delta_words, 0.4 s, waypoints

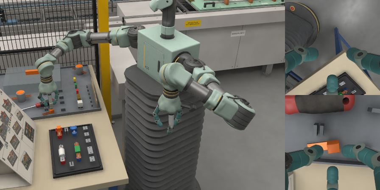R -468 1107 1550, 0 100 0, 99 0 -15, 32, tips 0 -24 147, 21 12 146, -21 12 147. L 123 868 1085, 0 100 0, 9 0 -100, 47, tips 0 32 146, 27 -16 146, -27 -16 147. Base. Camera 2027, 1 56 83, 100 -3 0

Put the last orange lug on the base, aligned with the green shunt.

R left 4 near 4 ccw 38 close 1t500500500i500500501m500500500 L right 0 cw 1 open 1t500500500i501500501m500500500 B500500500
